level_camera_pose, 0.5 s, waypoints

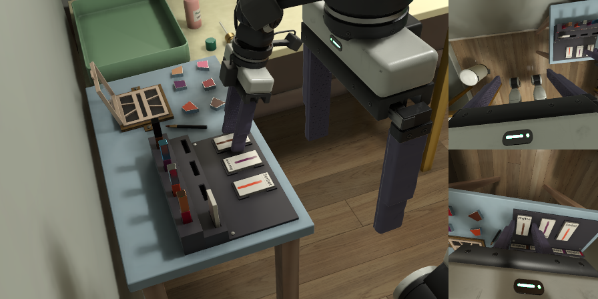R -42 670 762, -24 97 -8, 30 0 -95, 46. L 91 380 371, 0 100 0, -34 0 94, 128. Base. Camera 691, -6 68 73, 100 9 0
R489668441476597492530500405046 L523595343500600500466500594128 B500500500

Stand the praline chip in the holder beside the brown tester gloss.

R490668441476597492530500405027
